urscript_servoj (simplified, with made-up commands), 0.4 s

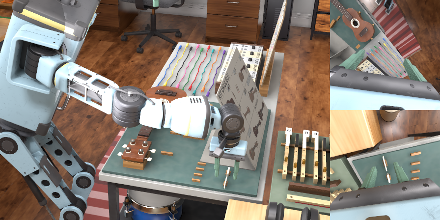R joints 98 32 -75 41 -103 84 110, 650 -388 855, 0 1 -100, -98 21 0, 48. L joints 151 58 -90 114 123 -110 87, 366 282 1210, 0 0 -100, -42 91 0, 110. Torso joints 437. Base. Camera 494 -1782 1878, -3 87 -49, 100 4 1
right: servoj([1.7051, 0.5531, -1.3107, 0.7104, -1.8013, 1.4706, 1.9181])
right: rq_move(144)
left: servoj([2.6384, 1.0196, -1.5644, 1.9961, 2.1481, -1.9268, 1.5221])
left: rq_move(0)
set_torso([0.437])
set_base([0.000, 0.000, 0.0000])

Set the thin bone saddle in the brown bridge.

right: servoj([1.6832, 0.5319, -1.3123, 0.6692, -1.8047, 1.4385, 1.9062])
right: rq_move(218)
